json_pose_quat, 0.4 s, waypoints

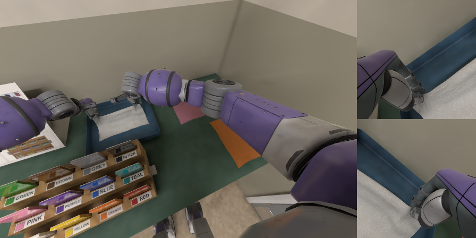R 599 89 78, 0 0 -100, 96 27 0, 0, tips 18 49 120, 23 58 126, 5 52 125, -12 49 122. L 575 273 79, 1 1 -100, -99 -14 -1, 0, tips 14 -40 123, 22 -51 126, 8 -51 126, -12 -47 122. Base. Head -15 55. Camera 140 -19 542, 56 -15 -82, -26 -97 0
{"right": {"position": [0.599, 0.089, 0.078], "rotation": [0.001, 0.603, 0.797, 0.001], "gripper": 0.000, "thumb": [0.018, 0.049, 0.120], "index": [0.023, 0.058, 0.126], "middle": [0.005, 0.052, 0.125], "ring": [-0.012, 0.049, 0.122]}, "left": {"position": [0.575, 0.273, 0.079], "rotation": [0.007, -0.756, 0.655, -0.002], "gripper": 0.000, "thumb": [0.014, -0.040, 0.123], "index": [0.022, -0.051, 0.126], "middle": [0.008, -0.051, 0.126], "ring": [-0.012, -0.047, 0.122]}, "base": [0.000, 0.000, 0.000], "head": [-0.262, 0.958]}

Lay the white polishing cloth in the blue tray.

{"right": {"position": [0.623, 0.093, 0.056], "rotation": [0.002, 0.604, 0.797, 0.002], "thumb": [0.019, 0.069, 0.108], "index": [0.020, 0.036, 0.117], "middle": [0.005, 0.044, 0.120], "ring": [-0.012, 0.050, 0.122]}, "left": {"position": [0.598, 0.276, 0.058], "rotation": [0.008, -0.756, 0.654, -0.003], "thumb": [0.020, -0.072, 0.107], "index": [0.019, -0.028, 0.115], "middle": [0.005, -0.040, 0.120]}, "head": [-0.260, 0.958]}
